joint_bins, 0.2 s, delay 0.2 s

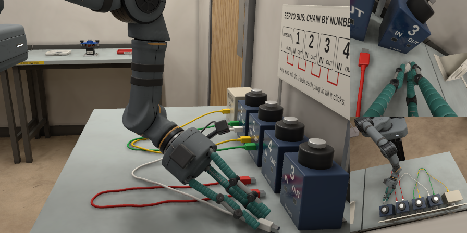R joints 47 -78 94 93 88 -76 119, 622 -125 823, 69 -55 -47, 37 -30 88, 19. Torso joints 874. Base. Camera 446 -684 1195, 5 95 -31, 100 -5 -1

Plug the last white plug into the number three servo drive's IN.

133 120 118 142 129 125 132 0 128 128 128 128
